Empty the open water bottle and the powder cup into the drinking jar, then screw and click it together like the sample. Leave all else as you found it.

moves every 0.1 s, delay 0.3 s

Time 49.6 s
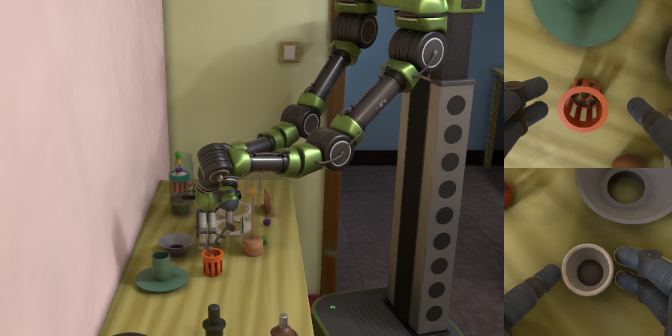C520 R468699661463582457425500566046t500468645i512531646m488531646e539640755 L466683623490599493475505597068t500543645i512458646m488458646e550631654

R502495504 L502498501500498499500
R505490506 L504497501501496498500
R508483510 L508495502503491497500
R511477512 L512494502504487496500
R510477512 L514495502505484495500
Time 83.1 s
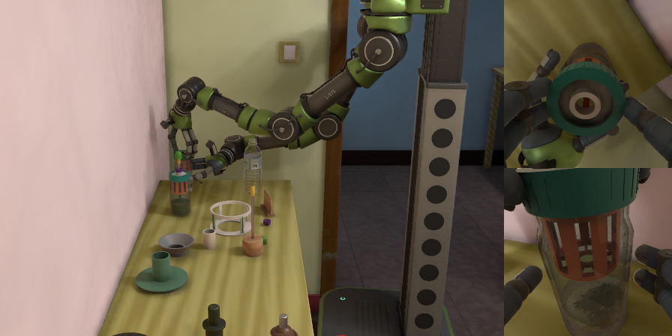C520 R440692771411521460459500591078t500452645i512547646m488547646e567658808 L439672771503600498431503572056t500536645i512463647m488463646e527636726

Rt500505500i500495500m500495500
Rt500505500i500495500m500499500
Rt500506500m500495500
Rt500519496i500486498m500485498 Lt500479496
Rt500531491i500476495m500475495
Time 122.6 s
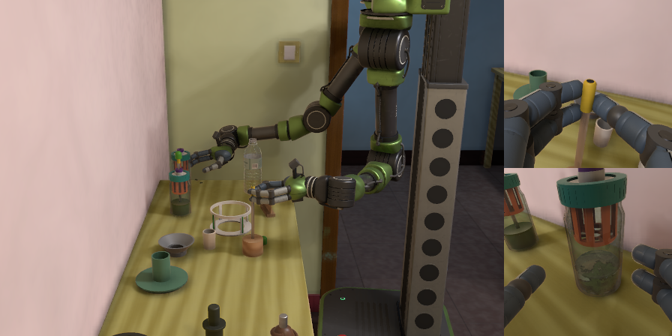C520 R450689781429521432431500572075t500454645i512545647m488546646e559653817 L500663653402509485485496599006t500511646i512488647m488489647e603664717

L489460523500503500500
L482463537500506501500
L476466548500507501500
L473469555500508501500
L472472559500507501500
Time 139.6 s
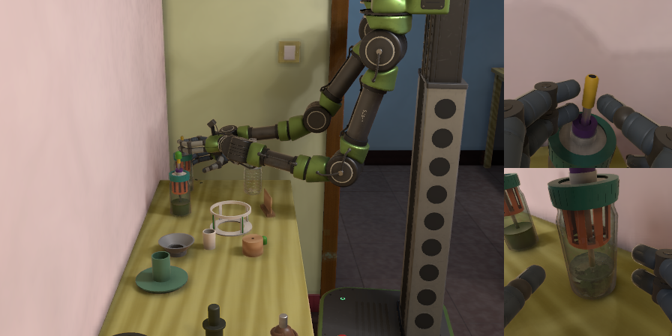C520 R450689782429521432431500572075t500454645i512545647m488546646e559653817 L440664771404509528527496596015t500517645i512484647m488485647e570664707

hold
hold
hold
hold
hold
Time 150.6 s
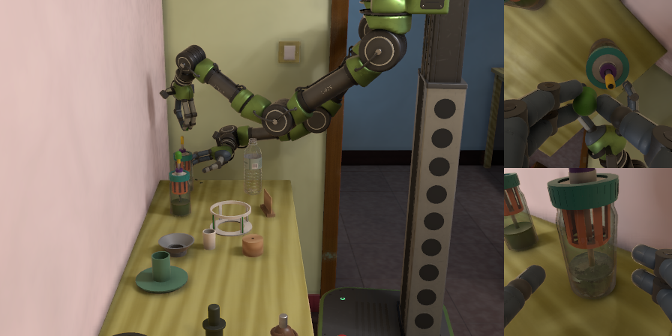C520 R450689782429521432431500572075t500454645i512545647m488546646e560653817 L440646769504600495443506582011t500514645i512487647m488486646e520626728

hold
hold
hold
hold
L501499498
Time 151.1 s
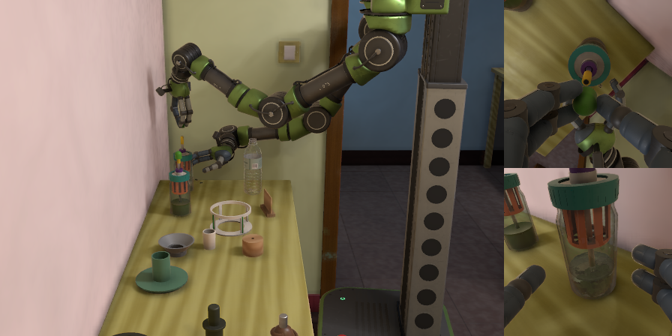C520 R450689782429521432431500572075t500454645i512545647m488546646e560653817 L438646772503600495445506583011t500514645i512487647m488486646e519624730

hold
hold
Lm500507498
hold
hold
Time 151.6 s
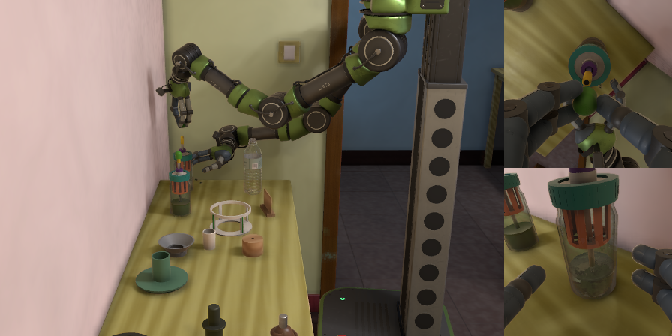C520 R450689782429521432431500572075t500454645i512545647m488546646e560653817 L438646772503600495445506583011t500514645i512487647m488486646e519624729

hold
hold
Lt500494498i500507498m500504498
Li500506498
hold
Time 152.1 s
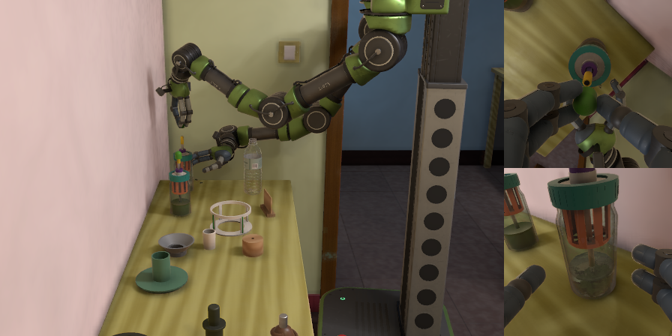C520 R450689782429521432431500572075t500454645i512545647m488546646e560653817 L438646772503600495445506583011t500514645i512487647m488486646e519624729

hold
Li500507498
hold
hold
hold
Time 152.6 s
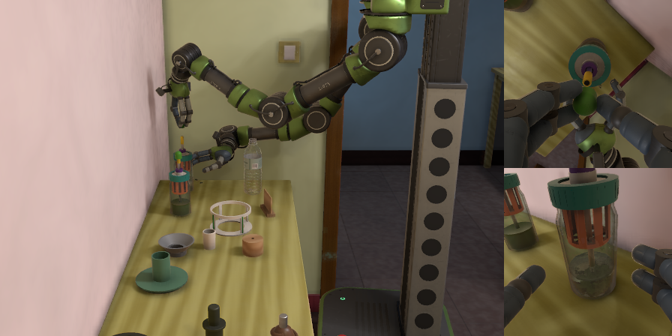C520 R450689782429521432431500572075t500454645i512545647m488546646e560653817 L438646772503600495445506583011t500515645i512486647m488486646e519624729

hold
hold
hold
hold
hold
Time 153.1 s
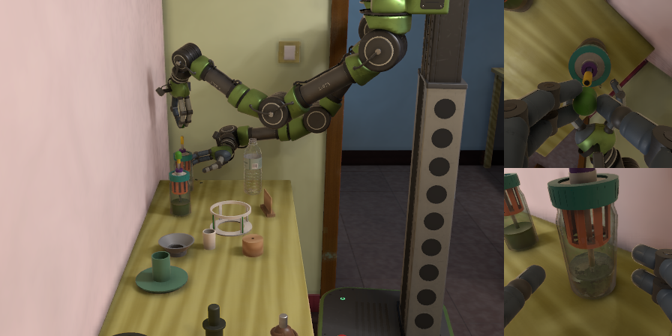C520 R450689782429521432431500572075t500454645i512545647m488546646e560653817 L438646772503600495445506583011t500515645i512487647m488486646e519624729

hold
L501504499
L501509498
L501517498501500500500
L501522498
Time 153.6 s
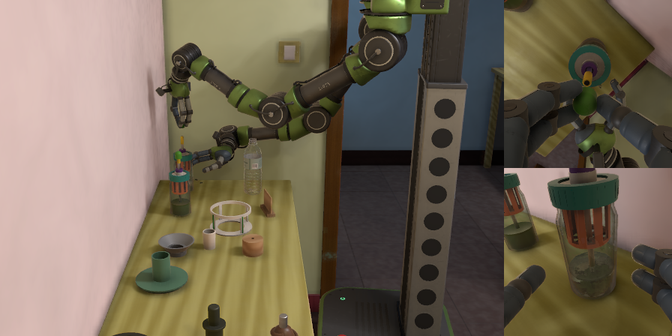C520 R450689782429521432431500572075t500454645i512545647m488546646e560653817 L438646772503600495445506583011t500515645i512487647m488486646e519625729

L501522498
L501518498
L501514499
L501510499
L501506500
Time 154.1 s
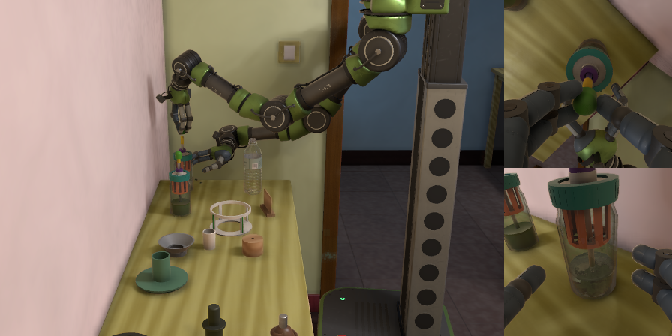C520 R450689782429521432431500572075t500454645i512545647m488546646e560653817 L438652772503600496445505583011t500515645i512487647m488486646e521627728

hold
hold
hold
Lt500495499i500506498m500504499
Lt500498499i500502499m500501499
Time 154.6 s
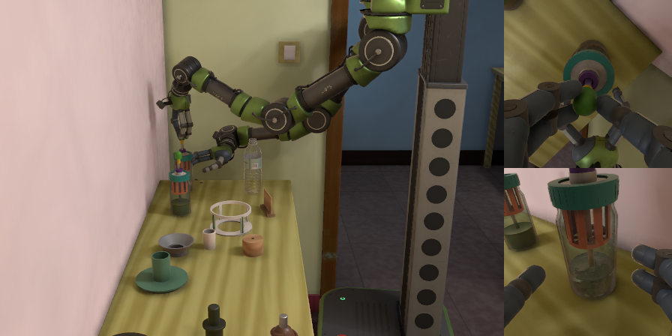C520 R450689782429521432431500572075t500454645i512545647m488546646e560653817 L438656772503600496445505583011t500515645i512487647m488486646e522629728

L501500499t500501500i500499500m500499500
Lt500502500i500498500m500498500
Lt500503500i500497500m500497500
Lt500504500i500496500m500496500
Lt500504500i500494500m500495501
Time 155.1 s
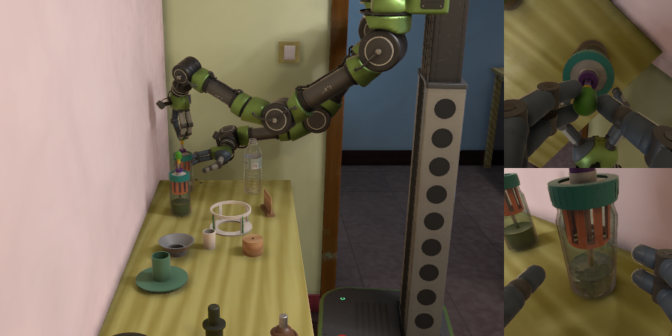C520 R450689782429521432431500572075t500454645i512545647m488546646e560653817 L438656772503600496445505583014t500516646i512486647m488485646e522629728

Lm500498501
Li500498500
Li500500499
Lm500499500
L502495499m500499500
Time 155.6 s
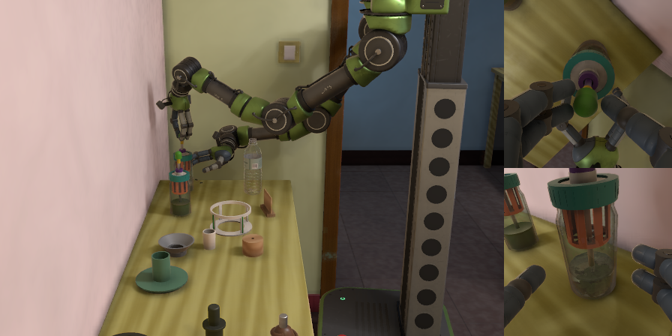C520 R450689782429521432431500572075t500454645i512545647m488546646e560653817 L438657772503600496445505583023t500520646i512480647m488480647e522629728

L502490499
L502482498501500501500
L503477497503500502500
L505481493507500505500
L508488489512500508500
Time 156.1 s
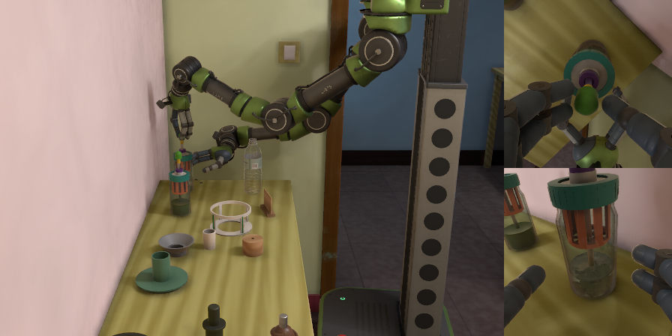C520 R450689782429521432431500572075t500454645i512545647m488546646e560653817 L438656772503600496445505583024t500521646i512480646m488480647e522629728

L510496487514500509500
L510500487514500509500
L508501489511500507500
L506501492508500505500
L503500495505500503500
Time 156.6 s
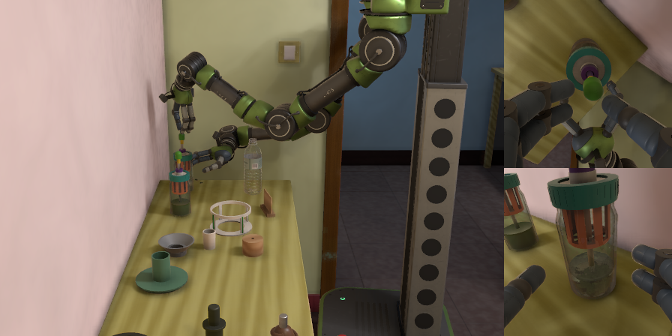C520 R450689782429521432431500572075t500454645i512545647m488546646e560653817 L440650769496600506445492583024t500521646i512480646m488480647e525634724

L502500498
hold
hold
hold
hold
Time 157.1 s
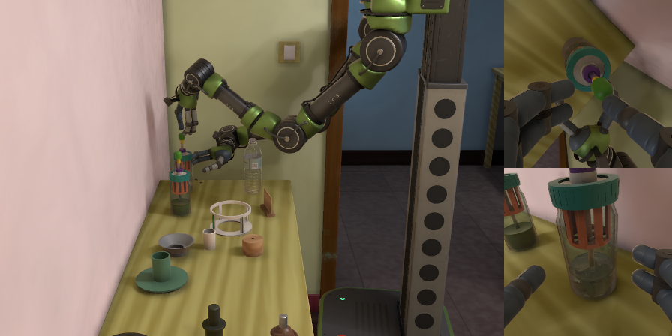C520 R450689782429521432431500572075t500454645i512545647m488546646e560653817 L442650766489598517446479581024t500521646i512480646m488480647e530641719

L501504500
L500508500
L500513500
L500515500
L501516500
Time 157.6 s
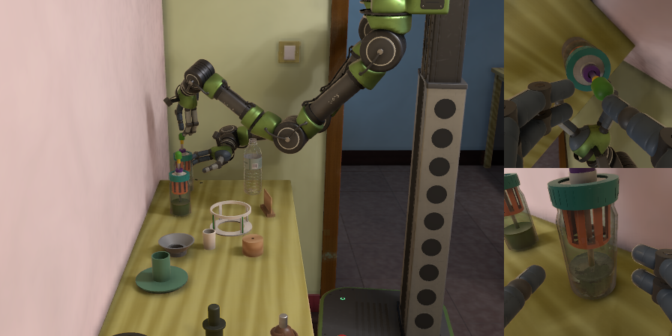C520 R450689782429521432431500572075t500454645i512545647m488546646e560653817 L442650767489598518446479581024t500521646i512480646m488480647e530641719

L502520499
L501524499
L501527498
L501528498
hold
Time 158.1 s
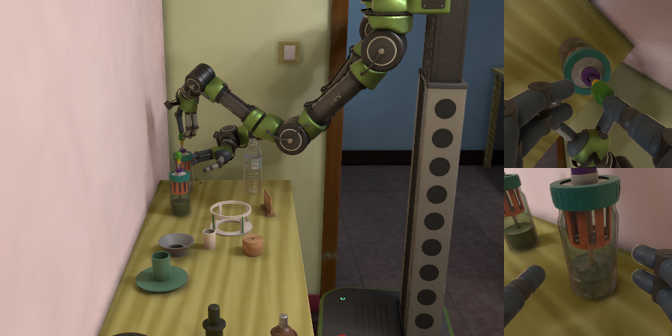C520 R451689781429520432431500572075t500454645i512545647m488546646e559653817 L441653767487597519446477581025t500522645i512480646m488480647e531642718

Lt500499502
Lt500499503
hold
hold
Lt500497503
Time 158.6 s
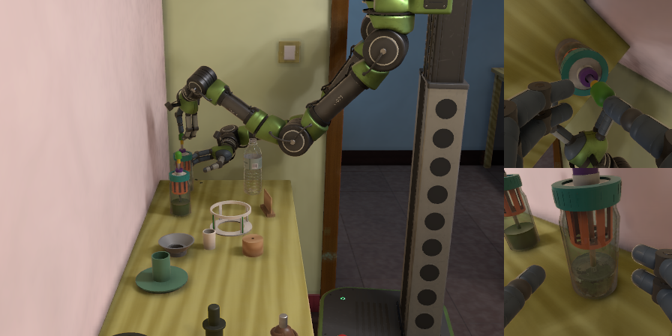C520 R451689781429520432431500572075t500454645i512545647m488546646e559653817 L441654767484596521447474580025t500522644i512480646m488480647e532643717

hold
Lt500497503
hold
hold
hold
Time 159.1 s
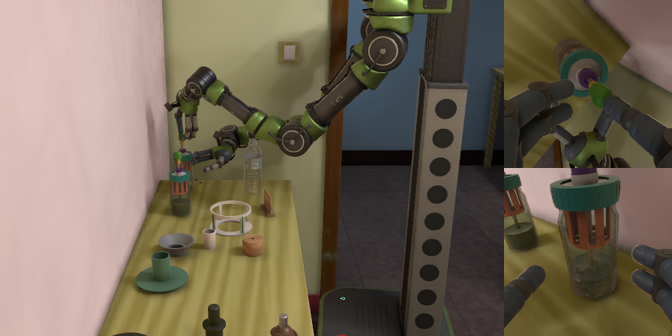C520 R451689782429520432431500572075t500454645i512545647m488546646e559653817 L441654767485597521447474580025t500522645i512480646m488480647e532643718

Lt500497502
hold
hold
hold
hold
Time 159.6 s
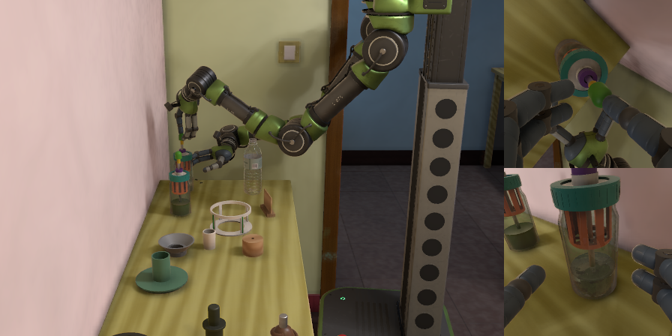C520 R451689782429520432431500572075t500454645i512545647m488546646e559653817 L441654767485597521447474580024t500521646i512480646m488480647e532643718

R502500502 L502519497
R506499505 L502513497
R515498508 L502505498
R524497509 L502496498
R532496509 L503485498
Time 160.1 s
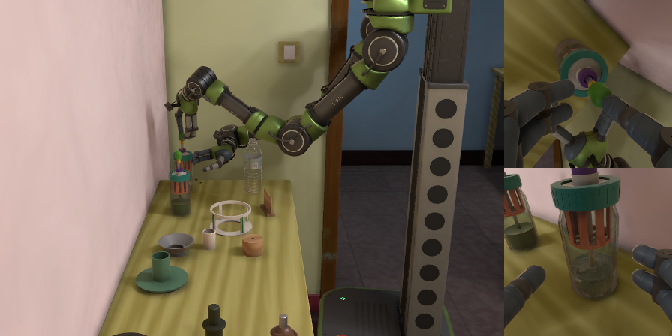C520 R451689782429520432431500572075t500454645i512545647m488546646e559653817 L441654767485597521447474580024t500521646i512480646m488480647e532643718

R535496507 L506474497t500501500i500498500m500498500
R530496506 L516465496t500512500i500489500m500490500
R522496504 L527464493t500516499i500486500m500487500
R513498502 L529472493t500513498
L524482494
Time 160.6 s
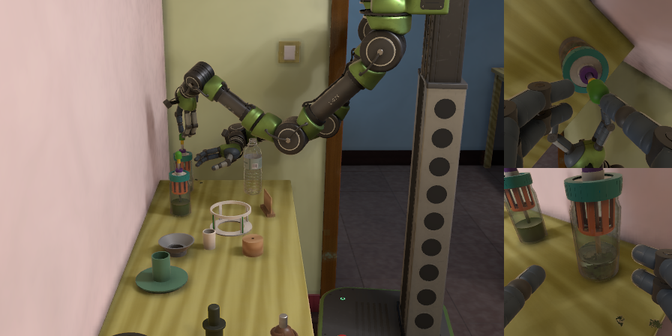C520 R460688785429521432431500572075t500454645i512545647m488546646e570659816 L441650767488598518446478581023t500519647i512480646m488479647e530641719

L515490496t500502499
hold
hold
hold
hold
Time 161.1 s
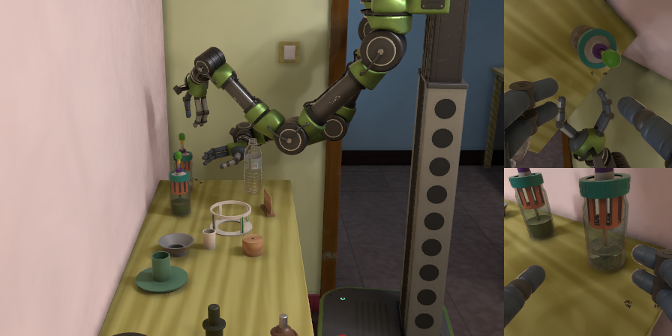C520 R465687786429521432431500572075t500454645i512545647m488546646e575661816 L450640764488598518446479581052t500535645i512466647m488467647e531642719

hold
hold
hold
hold
hold
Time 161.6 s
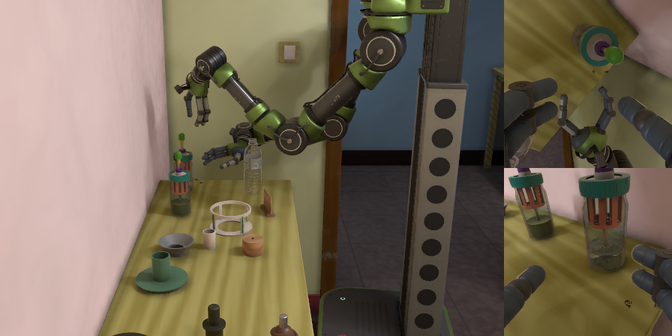C520 R465687786429521432431500572075t500454645i512545647m488546646e575661816 L451639764489598518446479581052t500535645i512466647m488466647e531642719

hold
hold
hold
hold
hold
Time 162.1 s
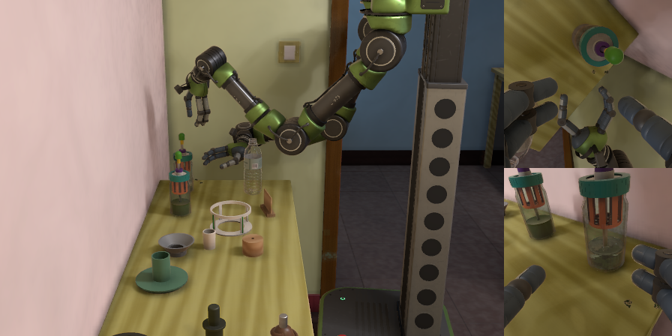C520 R465687786429521432431500572075t500454645i512545647m488546646e575661816 L451640764489598518446479581052t500535645i512466647m488466647e531642719

hold
hold
hold
hold
hold
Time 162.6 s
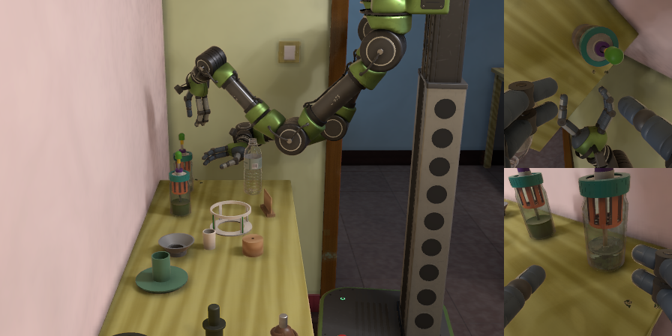C520 R465687786429521432431500572075t500454645i512545647m488546646e575661816 L451640764489598518446479581052t500535645i512466647m488466647e531642719

hold
hold
hold
hold
hold
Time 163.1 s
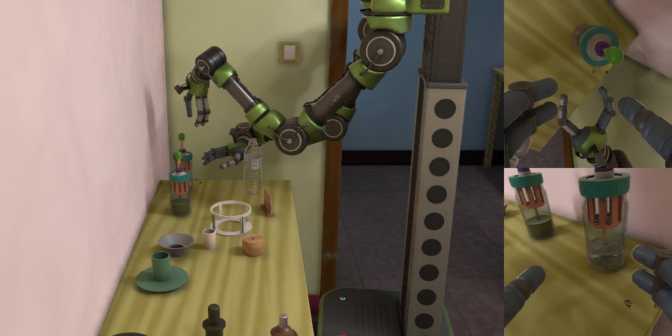C520 R465687786429521432431500572075t500454645i512545647m488546646e575661816 L451640764489598518446479581052t500535645i512466647m488466647e531642719

done
